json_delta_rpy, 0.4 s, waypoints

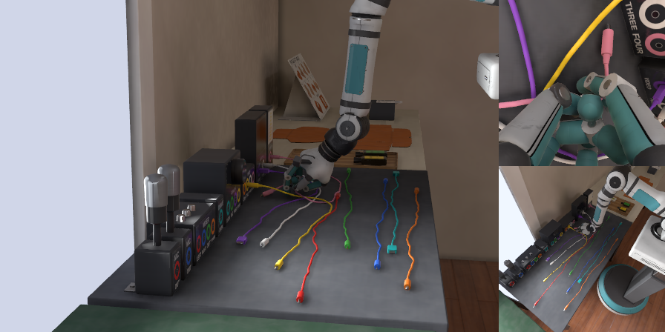R 633 4 10, 64 -17 -75, -2 -98 21, 25, tips 0 19 118, 5 -2 144, 12 17 147, 17 -14 97, 23 8 75. Base. Camera 359 1984 519, 19 -96 -21, -98 -19 0

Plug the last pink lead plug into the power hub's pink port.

{"arm": {"position": {"x": -0.1, "y": 0.1, "z": 1.8}, "rotation": {"roll": 1.9, "pitch": 7.3, "yaw": -0.4}, "grip": 0.20, "thumb": {"thumb_x": 0.0, "thumb_y": 8.9, "thumb_z": -18.0}, "index": {"index_x": -0.3, "index_y": 0.2, "index_z": -0.2}, "middle": {"middle_x": 0.1, "middle_y": 0.1, "middle_z": 0.0}, "ring": {"ring_x": -5.0, "ring_y": -3.5, "ring_z": -3.3}, "little": {"little_x": -3.9, "little_y": -1.7, "little_z": 17.9}}}
